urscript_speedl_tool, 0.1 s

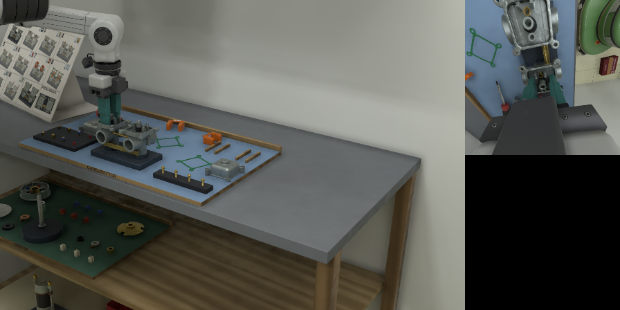R -306 592 1613, 0 100 0, -54 0 -84, 28. Base. Camera 705, 1 39 92, 100 -2 0

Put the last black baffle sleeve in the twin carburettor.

speedl(in_tool([0.000, 0.000, 0.000, 0.00, 0.00, 0.00]), a=5)
rq_move(166)
set_base([0.000, 0.000, 0.00])
